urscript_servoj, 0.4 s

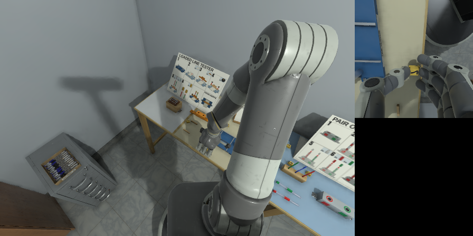R joints 15 26 11 140 -22 17 -131, 396 -27 54, 0 0 -100, -75 66 0, 15, tips 0 -19 176, 30 15 177, 0 19 178, -30 15 177. Torso joints 786. Base. Camera 15 154 846, 61 -2 -79, -3 -100 0
servoj([0.2619, 0.4504, 0.1895, 2.4485, -0.3861, 0.3029, -2.2906])
rq_move(230)
set_thumb([0.000, -0.019, 0.176])
set_index([0.030, 0.015, 0.177])
set_middle([0.000, 0.019, 0.178])
set_ring([-0.030, 0.015, 0.177])
set_torso([0.786])
set_base([0.000, 0.000, 0.0000])

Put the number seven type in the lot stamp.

servoj([0.3022, 0.3091, 0.2686, 2.4024, -0.3168, 0.5158, -2.2808])
rq_move(236)
set_thumb([0.000, -0.019, 0.175])
set_index([0.030, 0.017, 0.178])
set_middle([0.000, 0.015, 0.177])
set_ring([-0.030, 0.017, 0.178])
